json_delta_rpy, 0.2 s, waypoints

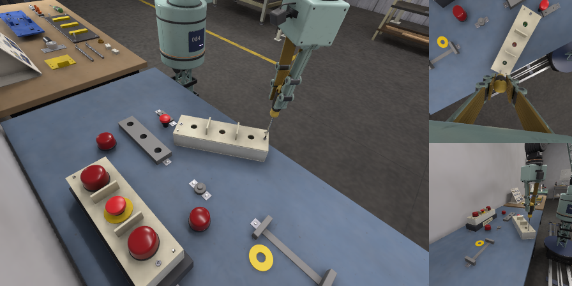R 891 -395 236, 0 0 -100, -80 60 0, 30. Base. Camera 1085 -895 569, -43 53 -74, 72 69 8

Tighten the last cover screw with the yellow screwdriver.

{"arm": {"position": {"x": -2.1, "y": 0.9, "z": -3.0}, "rotation": {"roll": 0.0, "pitch": -0.1, "yaw": -20.3}, "grip": 0.12}, "base": {"forward": 0.1, "left": 0.0, "turn_left": 0.0}}
